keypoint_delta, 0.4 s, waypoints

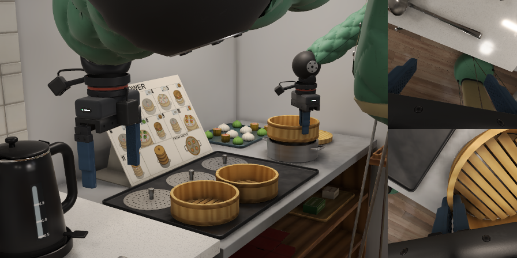R 347 417 1617, 0 100 0, -26 0 97, 5. L -134 264 795, 0 100 0, 45 0 89, 110. Base. Camera 529, 0 25 97, 100 1 0

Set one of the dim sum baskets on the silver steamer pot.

R500512499499501507501500498 L500500499500500500500500500 B500501500
